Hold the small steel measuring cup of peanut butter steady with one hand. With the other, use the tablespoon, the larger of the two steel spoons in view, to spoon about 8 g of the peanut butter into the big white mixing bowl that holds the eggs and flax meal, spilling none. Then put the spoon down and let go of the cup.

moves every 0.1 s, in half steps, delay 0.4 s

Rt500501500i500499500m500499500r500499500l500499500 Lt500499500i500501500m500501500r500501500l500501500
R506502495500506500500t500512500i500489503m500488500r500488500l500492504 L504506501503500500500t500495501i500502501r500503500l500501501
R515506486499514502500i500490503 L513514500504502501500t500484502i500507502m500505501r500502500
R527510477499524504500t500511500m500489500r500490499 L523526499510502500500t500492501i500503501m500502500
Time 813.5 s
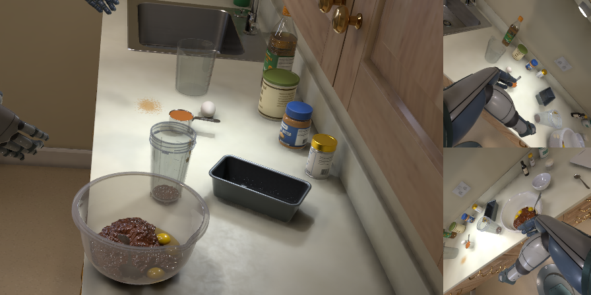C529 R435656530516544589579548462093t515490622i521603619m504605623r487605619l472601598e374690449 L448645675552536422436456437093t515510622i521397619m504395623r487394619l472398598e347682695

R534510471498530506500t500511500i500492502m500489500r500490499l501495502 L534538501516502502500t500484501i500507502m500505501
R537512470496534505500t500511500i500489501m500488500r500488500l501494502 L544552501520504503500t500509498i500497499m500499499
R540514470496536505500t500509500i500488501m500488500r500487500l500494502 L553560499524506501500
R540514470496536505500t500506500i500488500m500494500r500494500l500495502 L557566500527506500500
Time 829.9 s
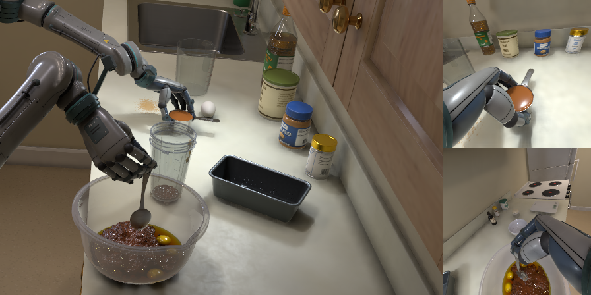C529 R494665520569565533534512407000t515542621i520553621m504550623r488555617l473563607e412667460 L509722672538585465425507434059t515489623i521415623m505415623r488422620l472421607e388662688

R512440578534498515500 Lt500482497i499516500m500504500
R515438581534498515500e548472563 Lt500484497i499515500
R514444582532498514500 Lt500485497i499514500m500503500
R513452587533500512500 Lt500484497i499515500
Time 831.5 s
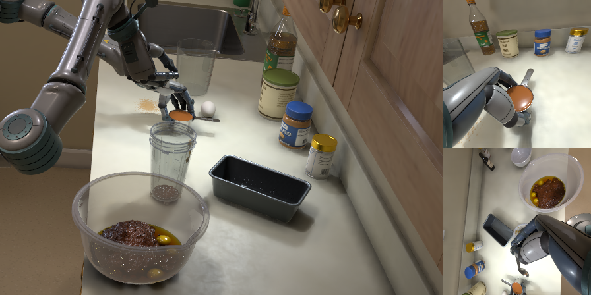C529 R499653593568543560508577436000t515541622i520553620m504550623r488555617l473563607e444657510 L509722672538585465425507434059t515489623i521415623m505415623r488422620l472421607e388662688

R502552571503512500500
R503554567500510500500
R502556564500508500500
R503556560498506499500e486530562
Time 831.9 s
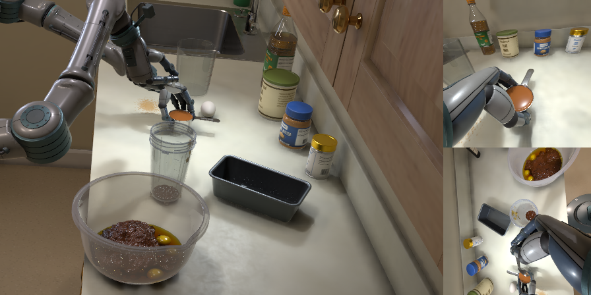C529 R499664612575539553499582442000t515541622i520553620m504550623r488555617l473563607e446662527 L509722672538585465425507434059t515489623i521415623m505415623r488422620l472421607e388662688

R503548550498506499500
R504534535t502535479i499479490
R503520520500502500500
hold
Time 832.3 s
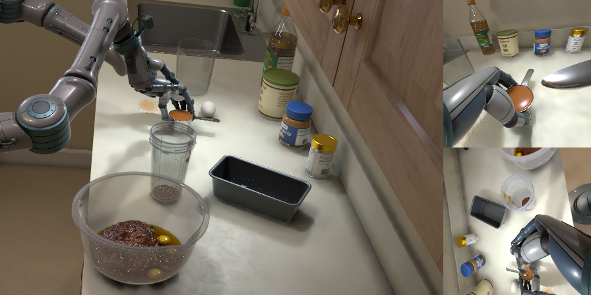C529 R500677627579539547494582442000t515541622i520553620m504550623r488555617l473563607e444666542 L509722672538585465425507434059t515489623i521415623m505415623r488422620l472421607e388662688

hold
R500500500
hold
hold
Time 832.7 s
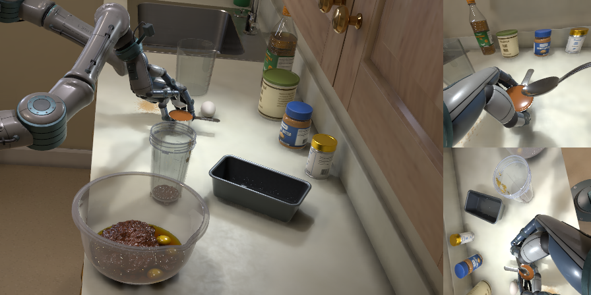C529 R501683633580540545492581442000t514541622i521553621m504550623r488555617l473563607e441670551 L509722672538585465425507434059t515489623i521415623m505415623r488422620l472421607e388661688

hold
hold
hold
hold
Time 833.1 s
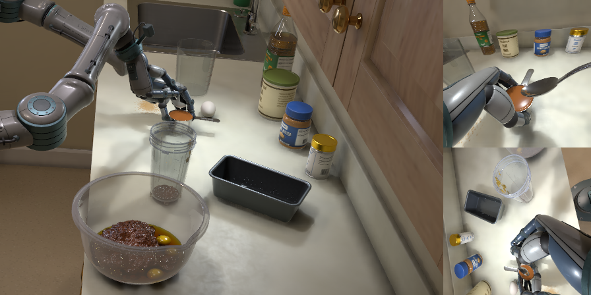C529 R501683633580540545492581442000t514541622i521553621m504550623r488555617l473563607e441670552 L509722672538585465425507434059t515489623i521415623m505415623r488422620l472421607e388661688

hold
hold
hold
hold
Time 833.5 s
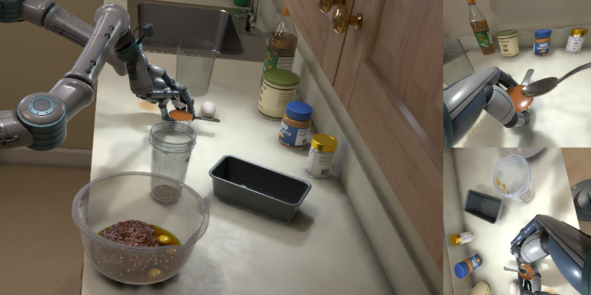C529 R501683633580540545492581442000t514541622i521553621m504550623r488555617l473563607e441670552 L509722672538585465425507434059t515489623i521415623m505415623r488422620l472421607e388661688

hold
hold
hold
hold
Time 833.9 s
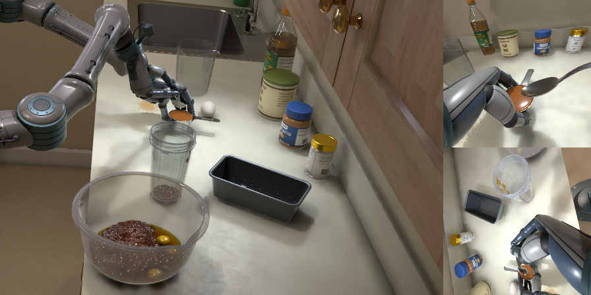C529 R501683633580540545492581442000t514541622i521553621m504550623r488555617l473563607e441670552 L509722672538585465425507434059t515489623i521415623m505415623r488422620l472421607e388661688

hold
hold
hold
hold
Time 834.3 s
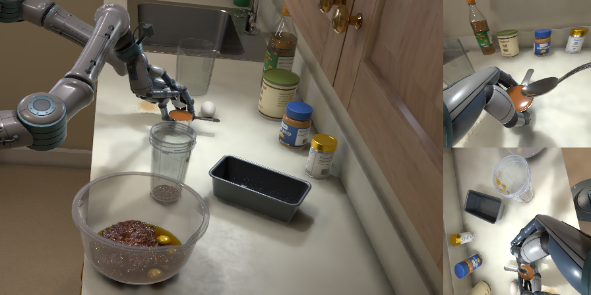C529 R501683633580540545492581442000t514541622i521553621m504550623r488555617l473563607e441670552 L509722672538585465425507434059t515489623i521415623m505415623r488422620l472421607e388661688

hold
hold
hold
hold
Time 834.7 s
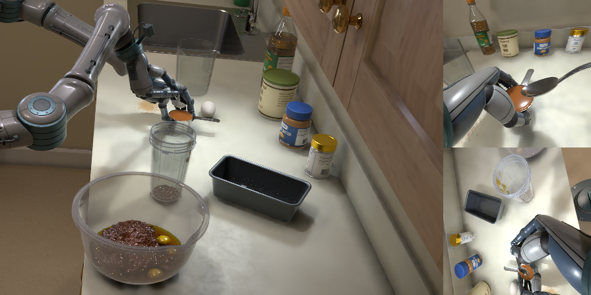C529 R501683633580540545492581442000t514541622i521553621m504550623r488555617l473563607e441670552 L509722672538585465425507434059t515489623i521415623m505415623r488422620l472421607e388661688

hold
hold
hold
hold
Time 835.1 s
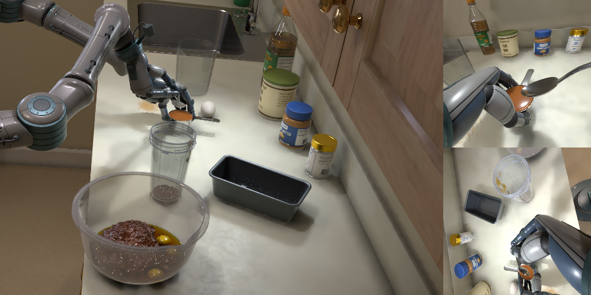C529 R501683633580540545492581442000t514541622i521553621m504550623r488555617l473563607e441670552 L509722672538585465425507434059t515489623i521415623m505415623r488422620l472421607e388661688

hold
hold
hold
hold
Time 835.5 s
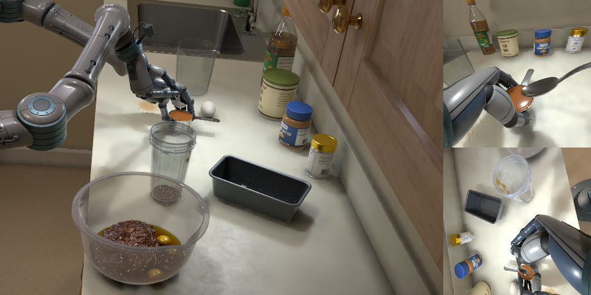C529 R501683633580540545492581442000t514541622i521553621m504550623r488555617l473563607e441670552 L509722672538585465425507434059t515489623i521415623m505415623r488422620l472421607e388661688

hold
hold
hold
hold
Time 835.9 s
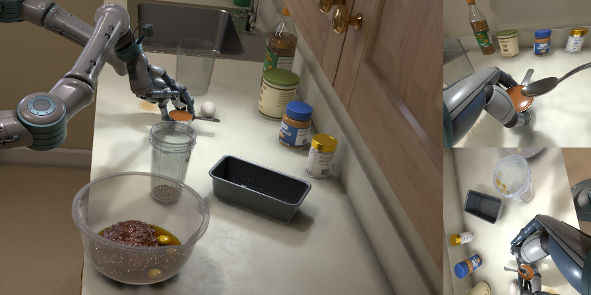C529 R501683633580540545492581442000t514541622i521553621m504550623r488555617l473563607e441670552 L509722672538585465425507434059t515489623i521415623m505415623r488422620l472421607e388661688

hold
hold
hold
hold
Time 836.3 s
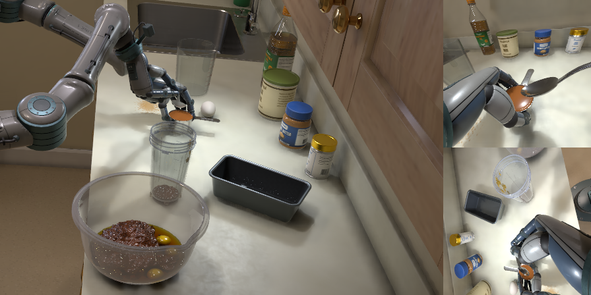C529 R501683633580540545492581442000t514541622i521553621m504550623r488555617l473563607e441670552 L509722672538585465425507434059t515489623i521415623m505415623r488422620l472421607e388661688

hold
hold
hold
Li500512500m499503499
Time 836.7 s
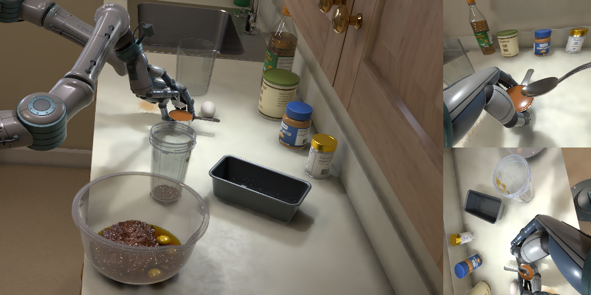C529 R501683633580540545492581442000t514541622i521553621m504550623r488555617l473563607e441670552 L509722672538585465425507434059t515489623i521415623m505415623r488422620l472421607e388661688

hold
hold
hold
hold
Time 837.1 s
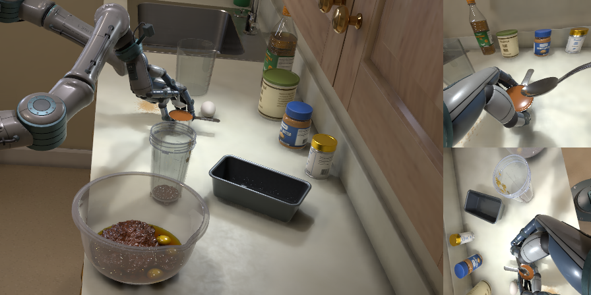C529 R501683633580540545492581442000t514541622i521553621m504550623r488555617l473563607e441670552 L509722672538585465425507434059t515489623i521415623m505415623r488422620l472421607e388661688

hold
hold
hold
hold
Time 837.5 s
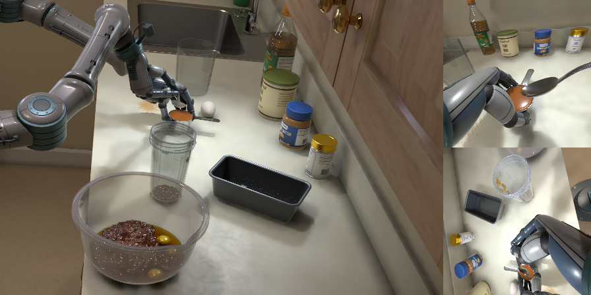C529 R501683633580540545492581442000t514541622i521553621m504550623r488555617l473563607e441670552 L509722672538585465425507434059t515489623i521415623m504416623r488422620l472421607e388661688

hold
hold
hold
hold
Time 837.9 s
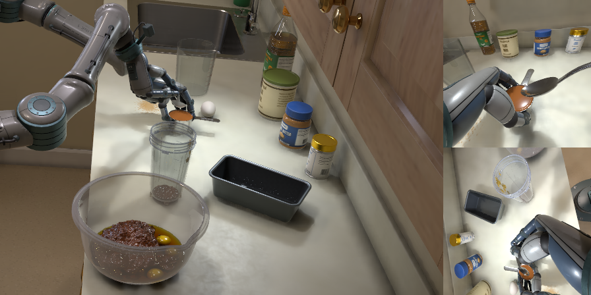C529 R501683633580540545492581442000t514541622i521553621m504550623r488555617l473563607e441670552 L509722672538585465425507434059t515489623i521415623m504416623r488422620l472421607e388661688

hold
hold
hold
hold
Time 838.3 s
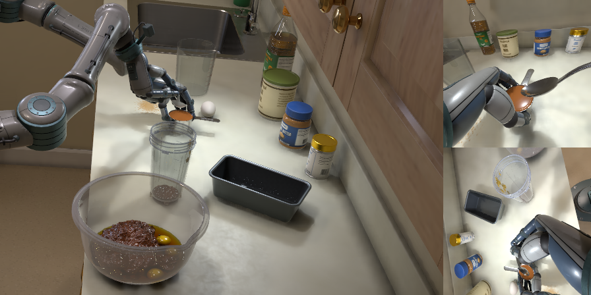C529 R501683633580540545492581442000t514541622i521553621m504550623r488555617l473563607e441670552 L509722672538585465425507434059t515489623i521415623m504416623r488422620l472421607e388661688

hold
hold
hold
hold
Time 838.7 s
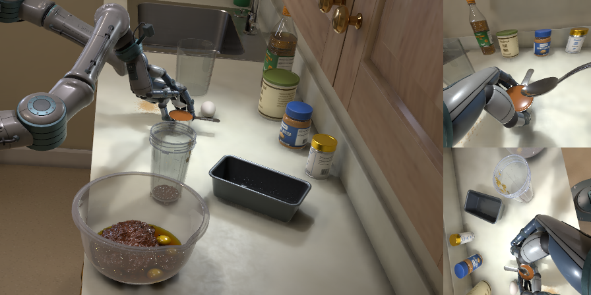C529 R501683633580540545492581442000t514541622i521553621m504550623r488555617l473563607e441670552 L509722672538585465425507434059t515489623i521415623m504416623r488422620l472421607e388661688

hold
hold
hold
hold
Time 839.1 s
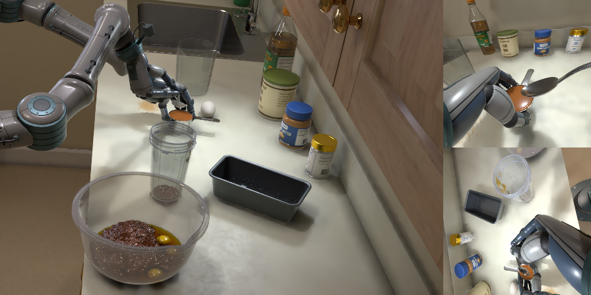C529 R501683633580540545492581442000t514541622i521553621m504550623r488555617l473563607e441670552 L509722672538585465425507434059t515489623i521415623m504416623r488422620l472421607e388661688

Rt502535478i499480490
hold
hold
hold
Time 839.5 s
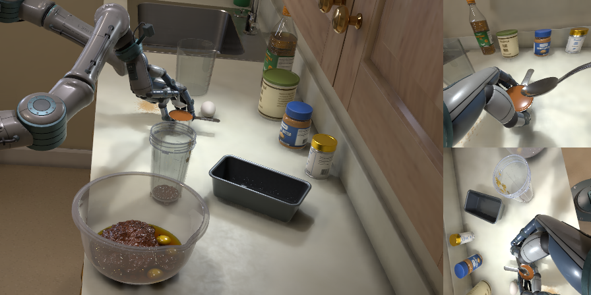C529 R501683633580540545492581442000t514541622i521553621m504550623r488555617l473563607e441670552 L509722672538585465425507434059t515489623i521415623m504416623r488422620l472421607e388661688

hold
hold
hold
Lt498488498i499513500m501503500
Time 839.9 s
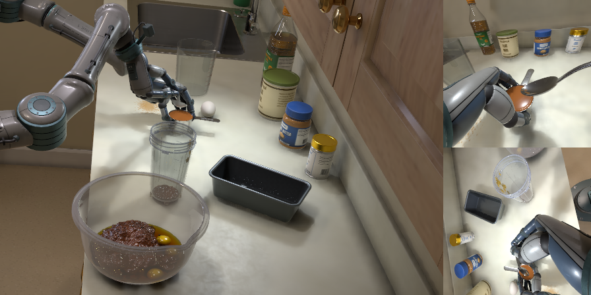C529 R501683633580540545492581442000t514541622i520553620m504550623r488555617l473563607e441670552 L509722672538585465425507434059t515489623i521415623m504416623r488422620l472421607e388661688

R502500501498498499500
R501506506494496495500
R502512511489496492500
R502516514487494490500
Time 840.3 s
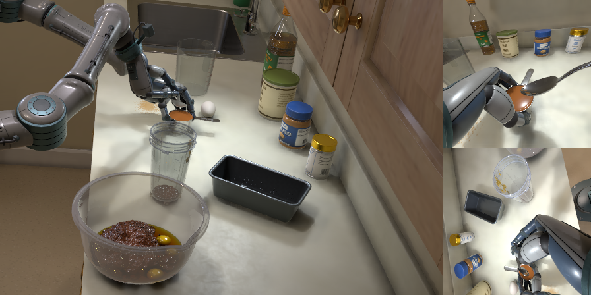C529 R501683633580540545492581442000t514541622i520553620m504550623r488555617l473563607e441670552 L509722672538585465425507434059t515489623i521415623m504416623r488422620l472421607e388661688

R504518515489494492500
R503520512493496492500
R503520512496496495500
R500522513
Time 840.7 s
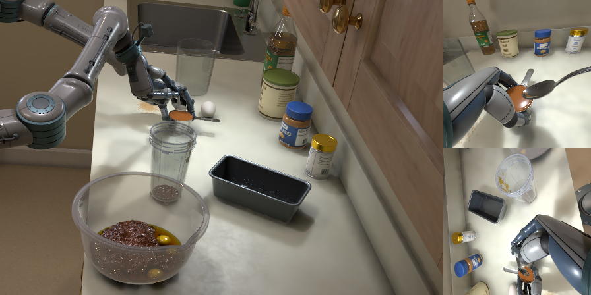C529 R501685635581539545498578437000t514541622i520553620m504550623r488555617l473563607e440670553 L509722672538585465425507434059t515489623i521415623m504415623r488422620l472421607e388661688

R502524511503500500500
R502524511
R503524510503500500500 Lt501485498i500516500m500506500r500503500l500503501
R502524511506498499500
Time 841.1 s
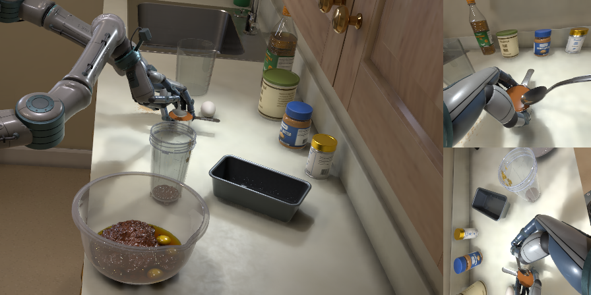C529 R502689638581537546503575433000t514541622i520553620m504550623r488555617l473563607e439672555 L509722672538585465425507434059t515489623i521415623m504415623r488422620l472421607e388661688

R500524507510500497500
R500524500514500498500
R501522496517498498500 Lm500505499r500503499
R500522493517498498500
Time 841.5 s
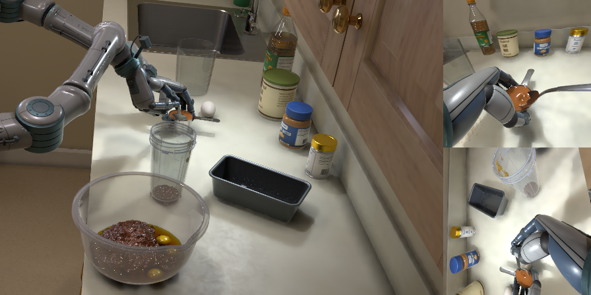C529 R502694640581536546503576435000t514542622i520553620m504550623r488555617l473563607e438675557 L509722672538585465425507434059t515490623i522415623m504416623r488423620l472422607e388661688

R499522492520500497500
R499520494520500497500 Lt500486497i499514499r500501500
R499520494517498498500e506540475 Lt500487498m500504500
R499518494517498498500 Li499513500
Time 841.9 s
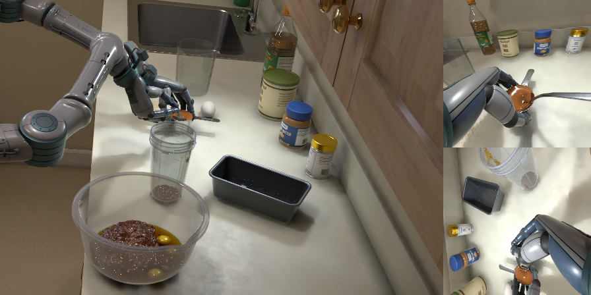C529 R502699640581529550505582444000t514541622i520553620m504550623r488555617l473563607e440680553 L509722672538585465425507434059t516491623i522416623m504417623r487425619l472424607e388661688

R499518494517500498500 Lt499489498i499512500l500501500
R498518493518500496500 Lt499492498i499511500m500503499
R498522493521500495500
R499522492522500497500
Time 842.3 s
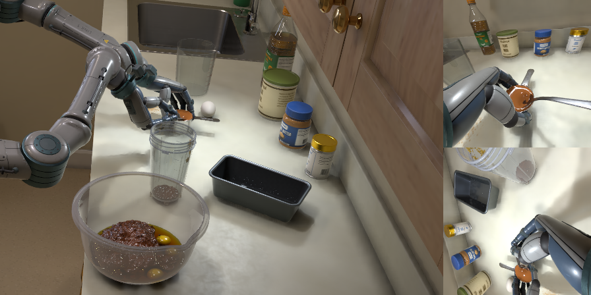C529 R502703639582521554507589455000t514541622i520553620m504550623r488555617l473563607e442688547 L509722672538585465425507434059t516490623i522416623m504417623r487425619l472424607e388662688

R499522492522498497500i499481491 Lt499490498i500512500m500504500
R499522492524498495500 Lt499489498i500513500
R498520493524500495500
R497514490522500497500i498482492m503478485
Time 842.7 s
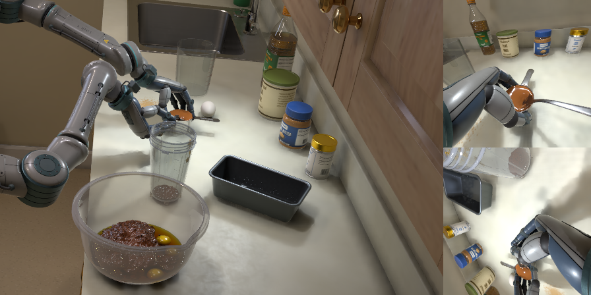C529 R501707637582510556509594468000t514541622i520553620m504550623r488555617l473563607e443696541 L509722672538585465425507434059t516491623i521416623m504417623r487425619l472425607e388662688

R497502488521498495500e488536476
R498490483515498496500
R498482479508500499500
R497480478
